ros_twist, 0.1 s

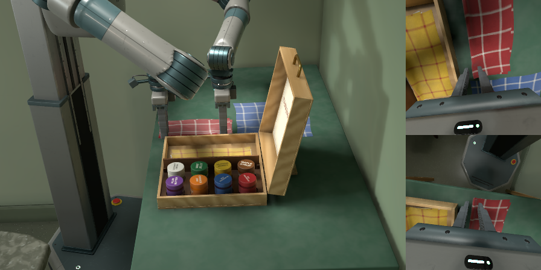R 279 -72 826, 0 0 -100, -23 97 0, 28. L 469 -31 826, 0 0 -100, -23 97 0, 27. Base. Camera 811 -1515 1751, -23 82 -52, 97 24 -5

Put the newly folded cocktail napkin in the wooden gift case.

right_twist: {linear: {x: -0.001, y: 0.002, z: -0.022}, angular: {x: 0.00, y: 0.00, z: 0.00}}
right_gripper: {position: 0.028}
left_twist: {linear: {x: 0.004, y: 0.002, z: -0.020}, angular: {x: 0.00, y: 0.00, z: 0.00}}
left_gripper: {position: 0.027}
cmd_vel: {linear: {x: 0.000, y: 0.000}, angular: {z: 0.00}}
